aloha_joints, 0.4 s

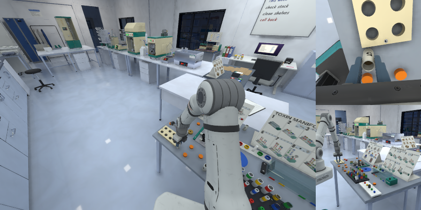R joints -20 33 120 0 27 -37, 481 152 50, -1 -1 -100, 84 -54 0, 23. Torso joints 480. Base. Camera 7 175 746, 77 22 -60, 28 -96 0
[-0.347, 0.569, 2.103, -0.006, 0.476, -0.642, 0.21, 0.480, 0.000, 0.000, 0.000]

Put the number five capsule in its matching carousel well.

[-0.347, 0.554, 2.102, -0.006, 0.492, -0.642, 0.15, 0.480, 0.000, 0.000, 0.000]
